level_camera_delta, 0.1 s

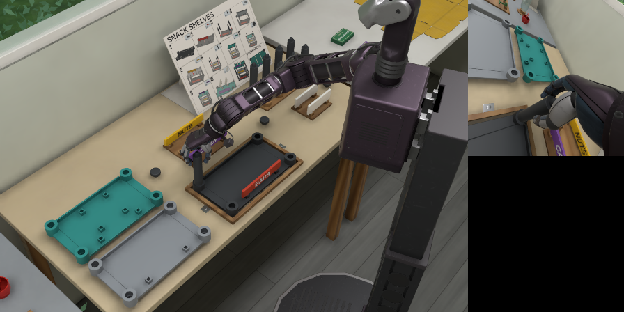R -99 1270 1234, 0 100 0, -100 0 -5, 35, tips 13 16 104, 21 63 105, 5 64 105, -8 35 50, -18 34 46. Base. Camera 1405, 0 71 70, 100 -1 0

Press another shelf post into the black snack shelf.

R501495500500500500499t500500500i499500500m501498500r500499503l501499503 B500500500
